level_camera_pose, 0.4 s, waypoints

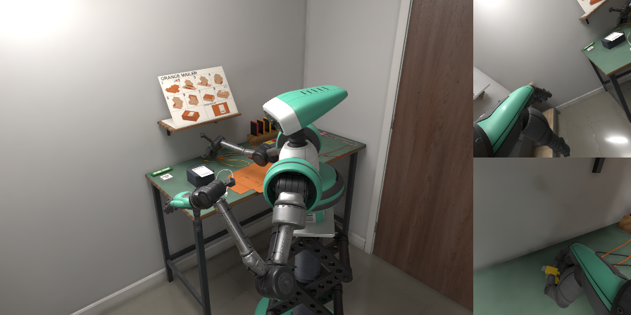R -237 887 1939, -54 84 8, 14 0 99, 4, tips 17 33 106, 18 60 107, 7 45 64, -10 42 57, -22 41 52. L -192 635 919, -20 96 18, 72 27 -64, 96, tips 15 12 123, 21 -106 124, 4 -106 125, -13 -107 122, -28 -104 102. Base. Camera 1763, -2 42 91, 100 4 0
R441722735446584508514500599004t500500500i500500500m500500500r500500500l500500500 L452659480480596518572527436096t500500500i500500500m500500500r500500500l500500500 B500500500

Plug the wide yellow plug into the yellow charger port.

R445719729446584508514500599000t501506498i501496498m500500499l500500499
